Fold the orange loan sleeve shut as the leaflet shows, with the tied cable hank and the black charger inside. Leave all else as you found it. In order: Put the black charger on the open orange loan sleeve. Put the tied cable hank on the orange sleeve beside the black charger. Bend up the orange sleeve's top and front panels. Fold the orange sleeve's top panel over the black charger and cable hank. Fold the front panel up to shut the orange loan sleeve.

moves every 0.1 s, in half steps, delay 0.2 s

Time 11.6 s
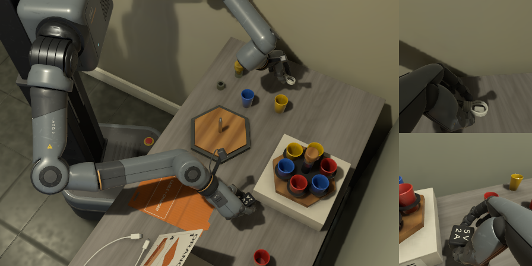C559 R523806374551580531543507410019t517522624i526571625m506544565r487542558e398760376 L563804488548585478475490404009t513472624i525439626m506455564r487458557e488734543

hold
hold
hold
R498498499
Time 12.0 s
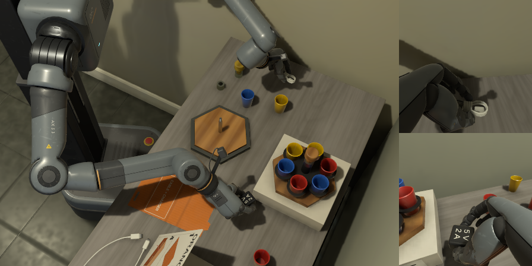C559 R523805374551581531543507410019t517522624i526571625m506544565r487542558e397759376 L563804488547585479475490404009t513472624i525439626m506455564r486457556e488733544

R498498499
hold
Rt502506499m500500501r500500501
hold
hold
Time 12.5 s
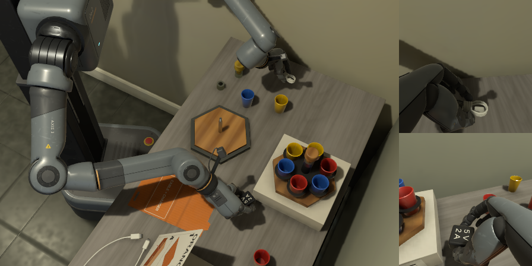C559 R522805374551581531543507410019t517522624i526571625m506544565r487542558e397759375 L563804488547585479475490404009t513472624i525439626m506455564r486457556e488733543

R500476506500498500500 L499476497
R499454515500496500500 L495454490
R494446534500486500500t501507498i499493498 L485444476502498501500
R492454557499478502500i499494499 L476452461504498501500
